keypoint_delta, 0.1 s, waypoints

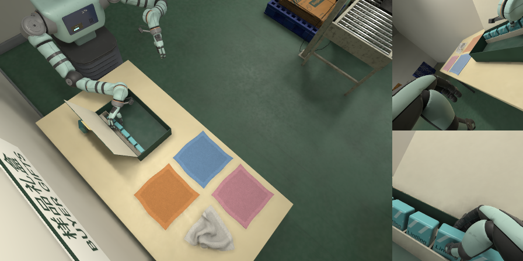R -355 1180 541, 22 85 -48, -67 -22 -70, 19, tips 11 23 105, 17 55 105, 3 55 105. L -136 1055 968, 8 99 -15, -47 17 87, 43, tips 13 -11 104, 18 -67 105, 3 -67 105. Base. Camera 1257, 7 91 41, 100 -7 0

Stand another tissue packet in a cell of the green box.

R500503500491496491510502511t501508498i500494498m500498499 L499500500503499495499501503t500500500i500500500m500500500 B500500500
